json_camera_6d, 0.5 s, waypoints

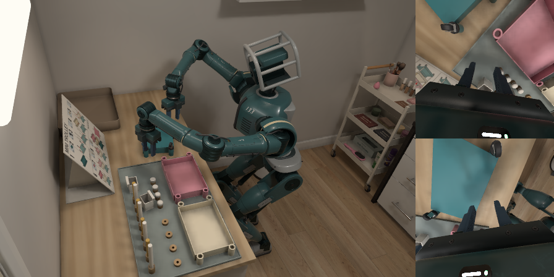R -172 -99 1615, -7 78 62, 71 -40 59, 42. L -255 53 1413, -7 78 62, 77 43 -46, 42. Base. Camera 1049, 7 -79 -61
{"right": {"position": [-0.172, -0.099, 1.615], "rotation": [-0.705, -0.476, 0.526, 0.706, -0.397, 0.586], "gripper": 0.042}, "left": {"position": [-0.255, 0.053, 1.413], "rotation": [0.633, -0.449, 0.631, 0.771, 0.435, -0.465], "gripper": 0.042}, "base": [0.000, 0.000, 0.000]}

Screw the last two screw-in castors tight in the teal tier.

{"right": {"position": [-0.172, -0.099, 1.616], "rotation": [-0.705, -0.475, 0.527, 0.706, -0.397, 0.587], "gripper": 0.042}, "left": {"position": [-0.256, 0.052, 1.414], "rotation": [0.633, -0.448, 0.631, 0.771, 0.433, -0.466], "gripper": 0.042}, "base": [0.009, -0.057, 0.007]}
